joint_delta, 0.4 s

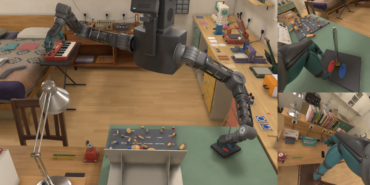R joints 107 79 -66 103 -93 95 -156, 478 -434 609, 0 0 -100, 100 0 0, 96, tips 15 -12 123, 21 106 124, 4 106 125, -13 107 122. L joints -43 55 28 81 95 -90 -101, 172 584 63, -31 1 -95, -24 97 9, 41, tips 15 -9 124, 15 -85 126, 6 -43 74, -10 -40 66. Torso joints 758. Base. Camera 1475 755 1186, -73 -45 -52, -52 85 0

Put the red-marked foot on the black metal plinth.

L451437595609450603648486t501487499i501513499m500500498r500499498 B500500500
